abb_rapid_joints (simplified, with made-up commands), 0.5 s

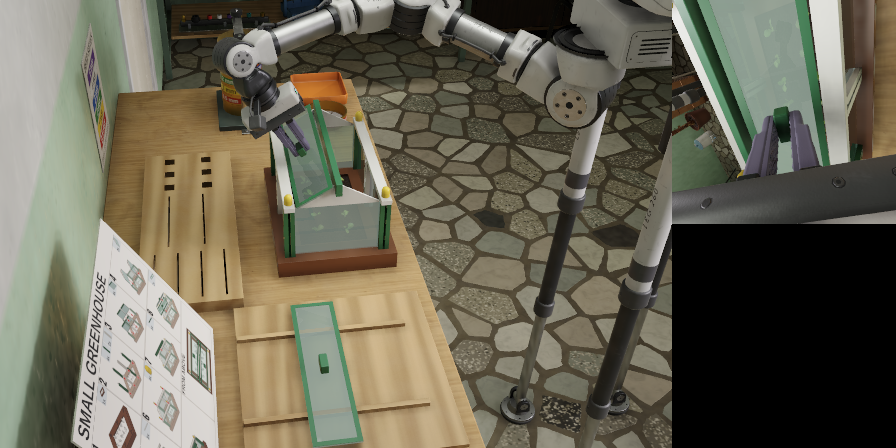R joints 44 107 -105 70 123 -110 -65, 746 -103 187, -50 1 -87, 87 -1 -50, 13. Torso joints 638. Base. Camera 906 1211 1013, -14 -78 -61, -99 17 1
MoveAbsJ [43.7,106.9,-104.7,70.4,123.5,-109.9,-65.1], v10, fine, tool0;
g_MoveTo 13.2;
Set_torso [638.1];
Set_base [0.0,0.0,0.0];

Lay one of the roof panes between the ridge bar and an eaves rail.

MoveAbsJ [43.4,106.5,-105.1,70.0,123.1,-109.5,-65.3], v20, fine, tool0;
g_MoveTo 0.2;
